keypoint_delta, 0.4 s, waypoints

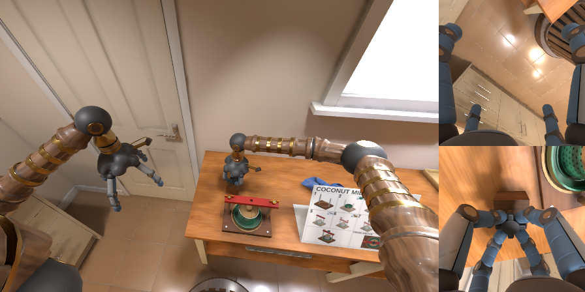R 85 783 523, 0 100 0, -93 0 -38, 26, tips 0 -26 177, 22 -1 179, 0 20 178, -23 -1 178. L -336 555 365, 0 100 0, 99 0 -11, 195, tips 0 110 179, 110 0 179, 0 -110 179, -110 0 179. Base. Camera 1749, 0 71 71, 100 0 0

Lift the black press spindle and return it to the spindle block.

R508354476485500498516500502t500511494i479502488m500480489r522502488 L500500500500500500500500500
